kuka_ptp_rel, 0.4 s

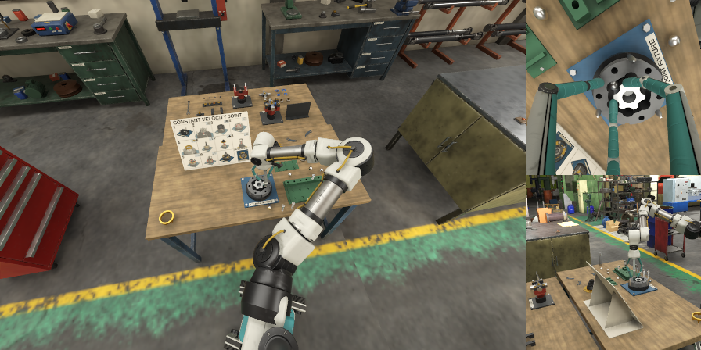R joints 54 132 -73 127 103 -64 -59, 182 -637 75, 0 0 -100, 58 81 0, 35, tips 0 -24 199, 20 12 199, -22 12 200. Torso joints 313. Base. Head -76 56. Camera 46 -80 986, 14 -54 -83, -97 -24 0

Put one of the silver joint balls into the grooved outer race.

PTP_REL {A1 0.33, A2 2.05, A3 -0.26, A4 -1.75, A5 2.03, A6 -0.75, A7 0.78}
GRIP(41.0)
SET_thumb({thumb_x 0.0, thumb_y -3.2, thumb_z -0.4})
SET_index({index_x 2.5, index_y 0.9, index_z 0.3})
SET_middle({middle_x -2.4, middle_y 1.1, middle_z 0.1})
